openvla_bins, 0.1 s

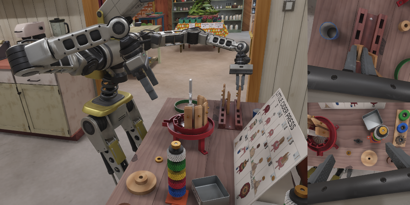R 0 -45 755, 48 81 35, -3 41 -91, 110. L 446 -75 1245, -6 100 1, -96 -6 26, 11. Base. Camera 1394, -6 -91 -41

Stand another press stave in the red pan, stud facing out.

128 128 128 128 128 128 255 117 123 111 127 121 124 18 128 128 128
